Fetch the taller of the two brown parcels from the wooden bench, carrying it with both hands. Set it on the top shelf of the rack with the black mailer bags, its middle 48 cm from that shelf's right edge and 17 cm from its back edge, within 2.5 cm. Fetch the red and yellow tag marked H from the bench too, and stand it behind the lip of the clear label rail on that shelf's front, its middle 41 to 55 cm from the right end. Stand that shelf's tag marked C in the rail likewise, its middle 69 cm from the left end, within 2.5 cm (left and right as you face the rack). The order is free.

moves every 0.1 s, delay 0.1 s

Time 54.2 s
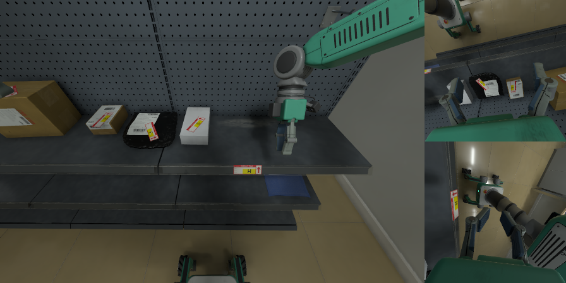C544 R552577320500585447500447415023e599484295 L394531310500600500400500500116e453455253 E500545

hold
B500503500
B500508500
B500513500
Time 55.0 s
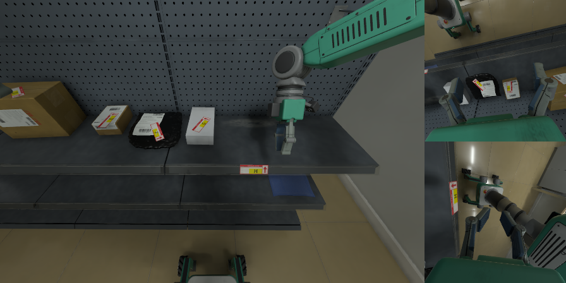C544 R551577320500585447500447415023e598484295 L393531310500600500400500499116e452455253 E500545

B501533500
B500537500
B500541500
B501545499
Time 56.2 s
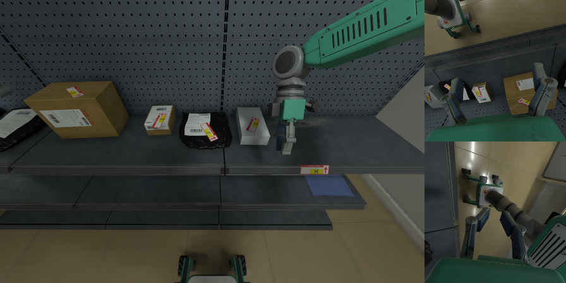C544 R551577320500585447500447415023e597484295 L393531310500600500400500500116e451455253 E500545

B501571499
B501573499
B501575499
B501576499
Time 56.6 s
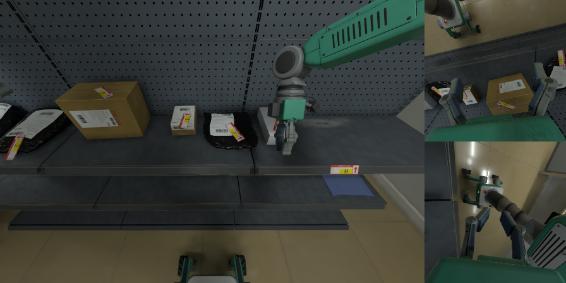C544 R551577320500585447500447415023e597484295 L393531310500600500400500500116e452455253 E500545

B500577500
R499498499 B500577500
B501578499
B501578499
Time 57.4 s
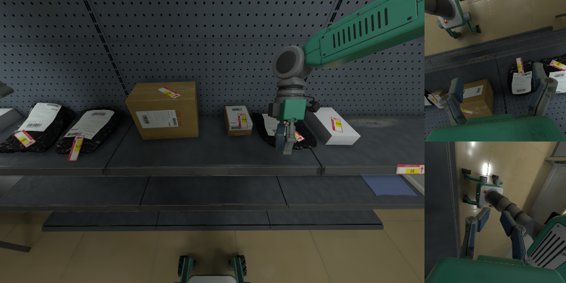C544 R552577320500585447500447415023e602484295 L394531310500600500400500500116e456455253 E500545

B501577500
B501576500
B501575499
B500574499
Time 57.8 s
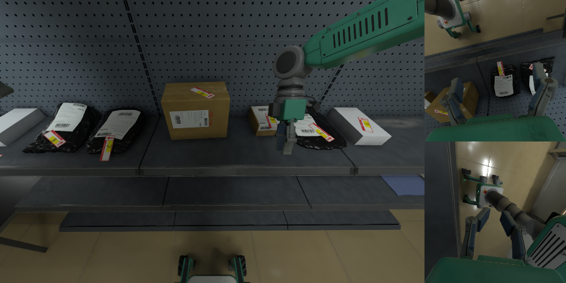C544 R552577320500585447500447415023e599484294 L394531310500600500400500500116e453455253 E500545

B501572499
B501569499
B501567500
B500565500
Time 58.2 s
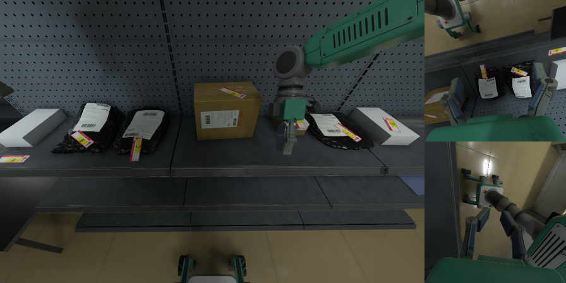C544 R552576320500585447500447415023e599484294 L394531310500600500400500500116e453455253 E500545

B500563499
B501560499
B501557500
B500554500
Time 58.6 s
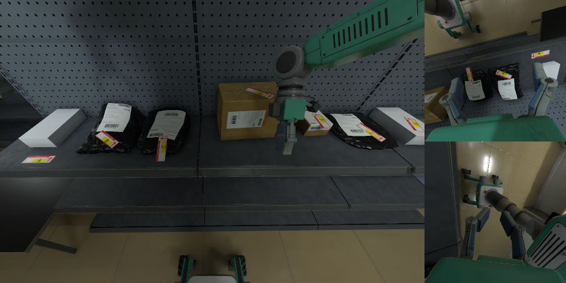C544 R552576320500585447500447415023e602484295 L394531310500600500400500500116e456455253 E500545

B500550499
B501546499
B501543500
B500540500
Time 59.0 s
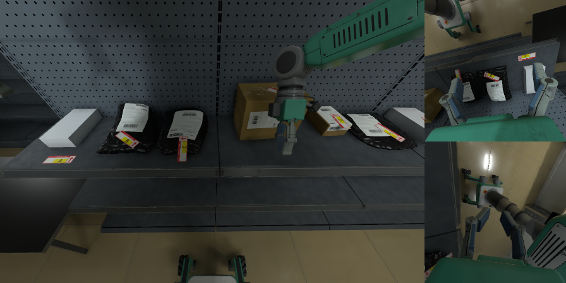C544 R552576320500585447500447415023e602484295 L394531310500600500400500500116e456455253 E500545

B500536500
B500531499
B500527499
B500523500
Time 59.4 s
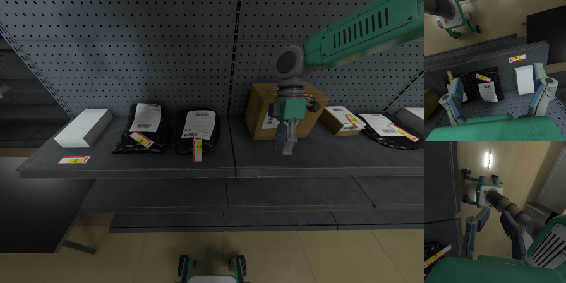C544 R552576320500585447500447415023e601484295 L394532310500600500400500500116e456455253 E500545

B501519500
B501515500
B500511500
B500506500
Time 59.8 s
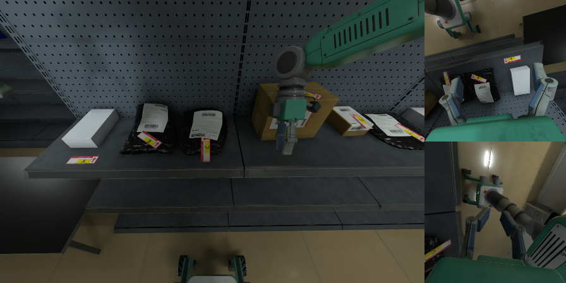C544 R552576320500585447500447415023e600484294 L394531310500600500400500500116e455455253 E500545

hold
hold
hold
hold
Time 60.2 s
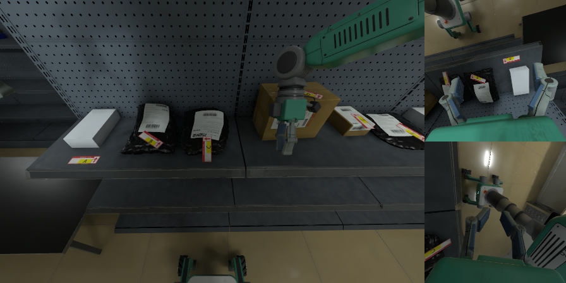C544 R552577320500585447500447415023e599484294 L394531310500600500400500500116e454455253 E500545

hold
hold
L500499499
L501501499499500500500
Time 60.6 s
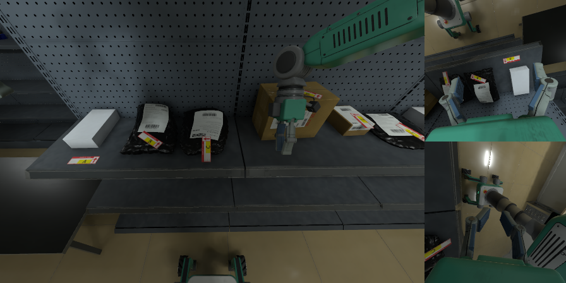C544 R552576320500585447500447415023e599484295 L394531310500600500400500499116e453455253 E500545

L504505500497500500500e498502507
L506511501494501501500e496502510
L509517501491501502500e495504514
L512522502488501502500e494505518
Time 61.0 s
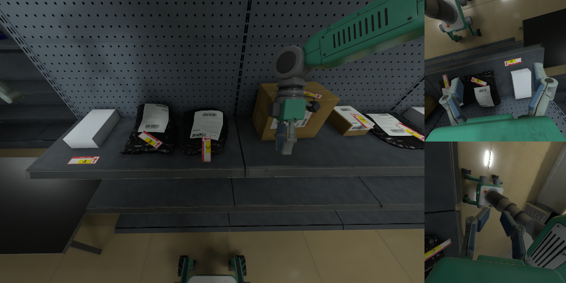C544 R552577320500585447500447415023e599484295 L396535311499600494400499500116e452455254 E500545

L514526502486501503500e492507521
L516529502485502504500e490508523
L519532502484503506500e490510525
L521534503484505507500e489511528
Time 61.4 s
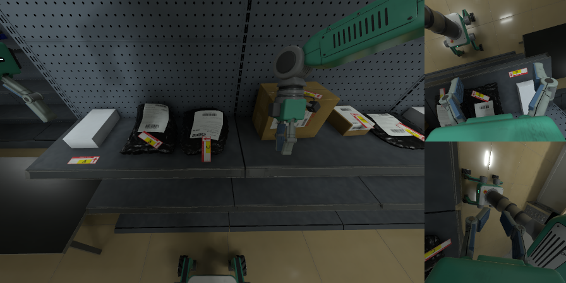C544 R552576320500585447500447415023e599484294 L403548312492595470400493504116e449458264 E500545

L524536503485506508500e488513530
L526537504486507509500e487516531
L528538504488508510500e487519532
L531538505491509510500e486520532
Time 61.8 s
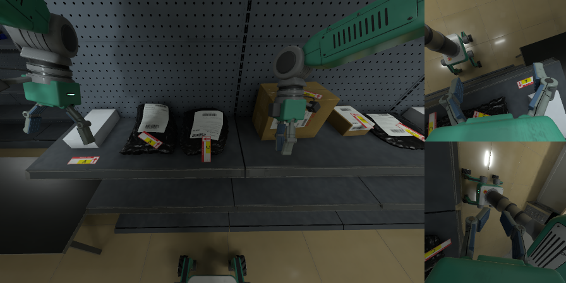C544 R552577320500585447500447415023e599484294 L414564314476585453403482516116e444464276 E500545

L535536507495510509500e485521531
L539535509499511508500e485523530
L543534510502511506500e484525530
L547531511506510503500e484527529
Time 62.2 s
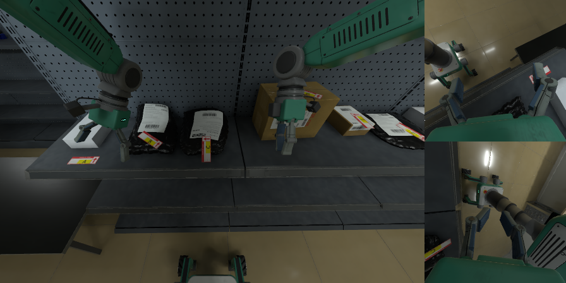C544 R552577320500585447500447415023e599484294 L427578318460579453409472530116e440471285 E500545

L551528512509509500500e484527526
L554523513512507498500e484528525
L555518514515504495500e484528523
L556512515516501492500e484527520
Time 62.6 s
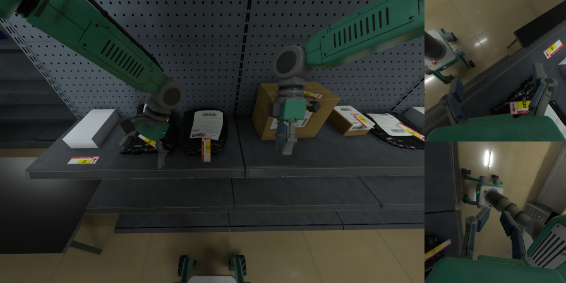C544 R552577320500585447500447415023e598484294 L452590324456585472413467536116e432484298 E500545

L555506514517499490500e484527518
L553500515517496488500e484526516
L549494516516494487500e484526515
L545490516515492486500e485525513
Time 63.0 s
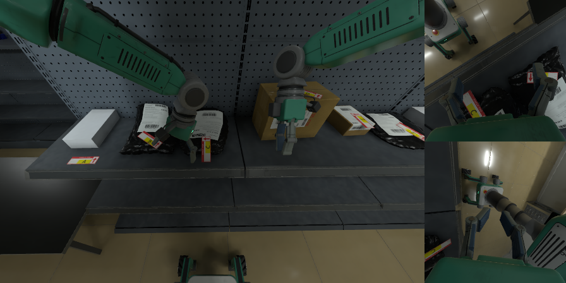C544 R552576320500585447500447415023e598484294 L472592330468594489408472527116e427492303 E500545

L540487516513491486500e487523511
L534485515512491486500e488520509
L528484514510491487500e489518507
L521485513509491489500e490516506
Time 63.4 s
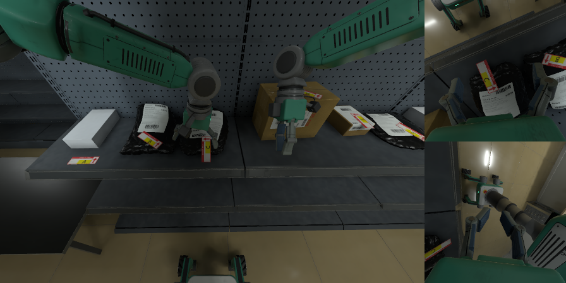C544 R552577320500585447500447415023e598484294 L489587337487599504402486511116e422501307 E500545

L516486511507492491500e493514505
L512488508505494493500e494512504
L508491505503496494500e496509503
L504494502502498497500e498504501
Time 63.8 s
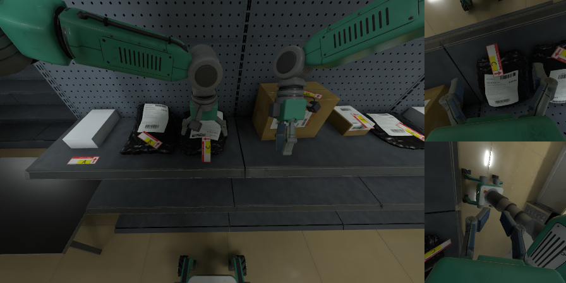C544 R552577320500585447500447415023e598484294 L496581342497599512400498499116e419506309 E500545

hold
hold
L499499499
hold
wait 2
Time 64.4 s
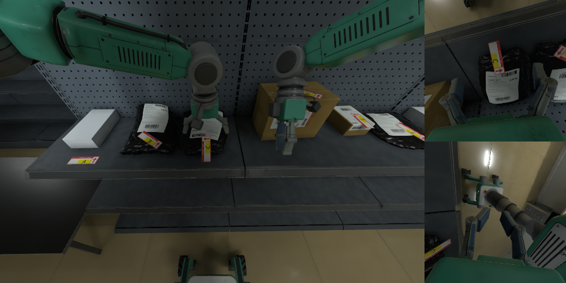C544 R552576320500585447500447415023e598484294 L496581343499599513400499498116e419506309 E500545

L499498498
L498497497
hold
hold
hold
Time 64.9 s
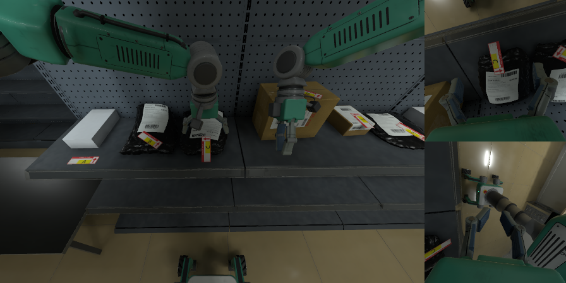C544 R552576320500585447500447415023e598484294 L496580342499599513400499498116e418506309 E500545

L499502499500500499460
L499506499500500499460
L499512499500500500460
L500516499501500500460
L500522499501500500462e502514505
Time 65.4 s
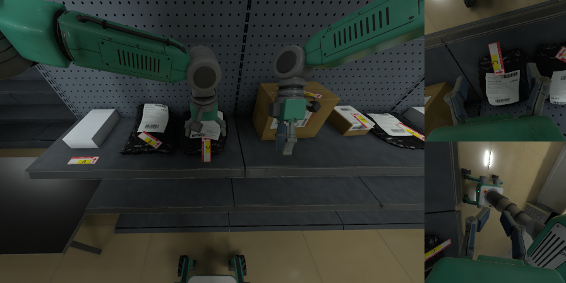C544 R552576320500585447500447415023e599484294 L496583342499599513400500498092e418507309 E500545

L499524499e502517506
L499523499e502516505
L499519499
L499513499
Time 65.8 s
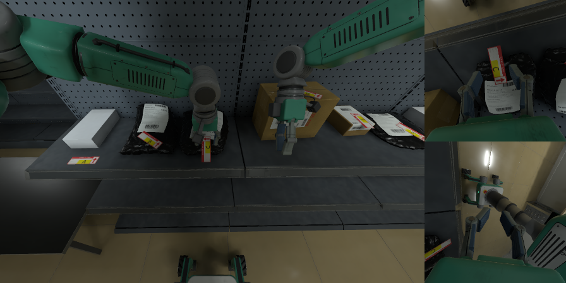C544 R552576320500585447500447415023e598484294 L496593342499599514400500498054e419512311 E500545

L499508499500500499500
L499503499
hold
hold
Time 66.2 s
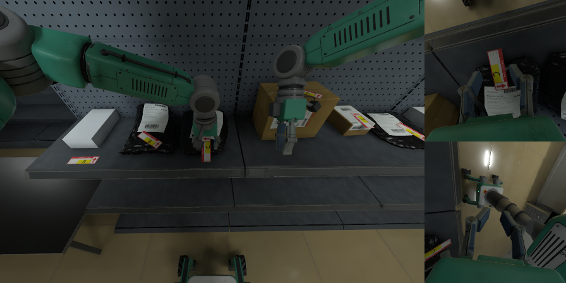C544 R552576320500585447500447415023e598484294 L496598342500599514400500498054e420514312 E500545

hold
L499499499
L499501499
L499505499501500500500
L498512498501500501500
L498519496502499501500
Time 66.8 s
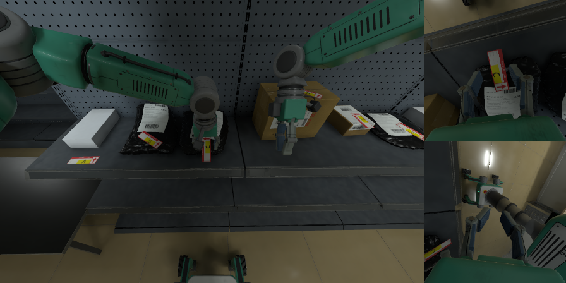C544 R552576320500585447500447415023e598484294 L496599343500599514400500498054e420515312 E500545

L498522496502499501500e504514504
L498521497
L498517498501500501500
L498514499
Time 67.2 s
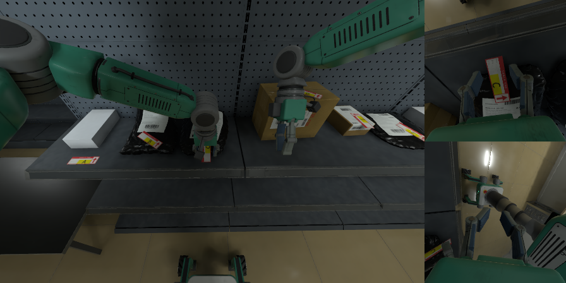C544 R552577320500585447500447415023e598484294 L496608342498599516400499498054e422519313 E500545

L499509500
L499505501
L499502500
hold
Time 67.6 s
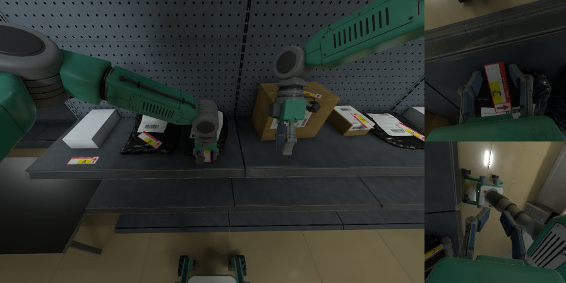C544 R552577320500585447500447415023e598484294 L495613342497599517400498497054e423521314 E500545

hold
hold
L499499499500500500478
hold
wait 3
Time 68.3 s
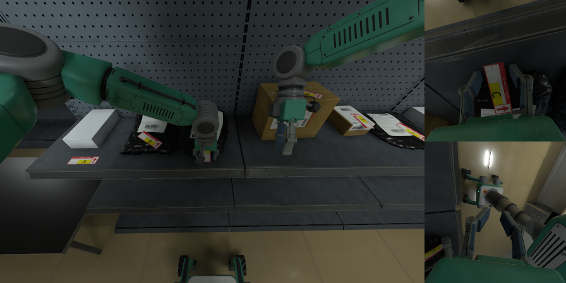C544 R552577320500585447500447415023e598484294 L495613342497599517400498497054e423521314 E500545

hold
hold
hold
L499498499500500499493
L499498499500500499504
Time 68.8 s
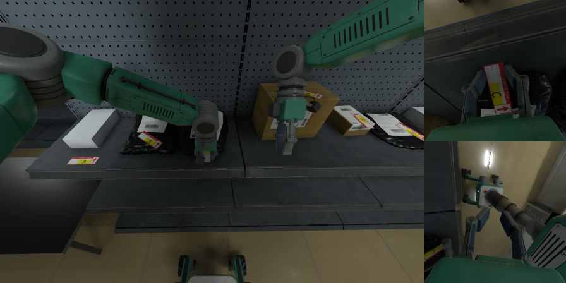C544 R552577320500585447500447415023e598484294 L495613342497599517400498497037e423521314 E500545

L499497499
L499495498
L499490497
L499486496e498496499
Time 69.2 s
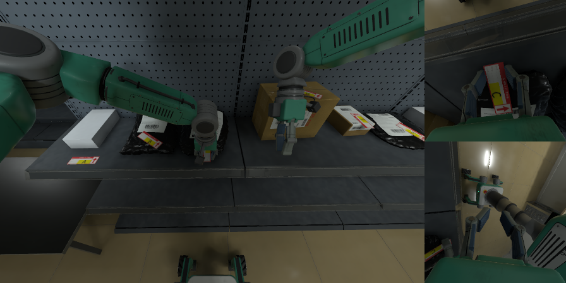C544 R552577320500585447500447415023e598484294 L495612342498599516400498498037e423520313 E500545

L499480494e496493498
L499475491e496489497
R498498499 L499471488501501501500e497484496
R497498500 L499469486501502503500e499482495
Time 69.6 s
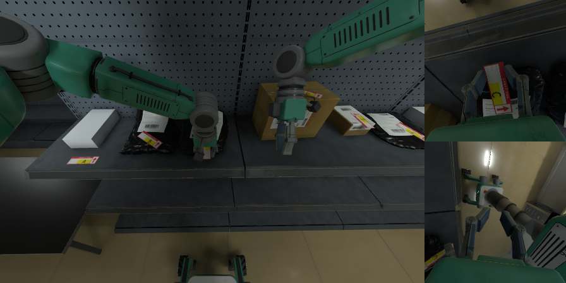C544 R552576320500585447500447415023e598484294 L495605340498599517400499497037e421517312 E500545

R492498503 L498472487502506506500
R487497507 L496478490504511510500
R480496511 L495484493506517515500
R475495514 L493490496508522520500e527485496
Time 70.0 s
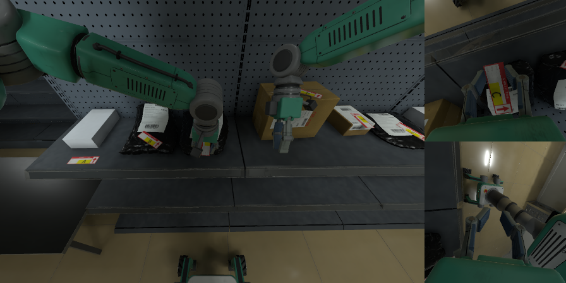C544 R549576322500585447500447415023e596484295 L495594335492597521401490506037e422508310 E500545

R471495516500499500500 L493494498509526523500e530487495
R470495518 L493495499510527524500e531487494
R470496517 L492495499510527524500e530487492
R471495517 L493494498510526524500e529487491
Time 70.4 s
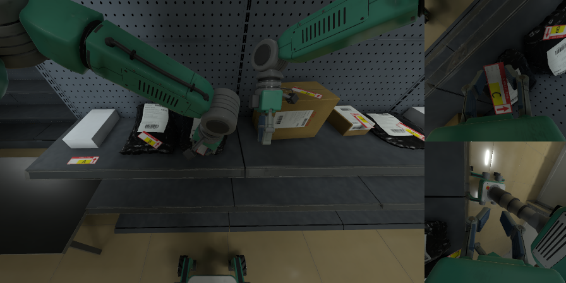C544 R537574330501584447501447416023e583489301 L492591334471586542420454539037e437500307 E500545

R471495516 L493495498510526524500e528489491
R470495517 L494494498510527523500e527489490
R470495517501499500500 L494495498509526523500e525490490
R470496515 L494495498509525522500e524492489
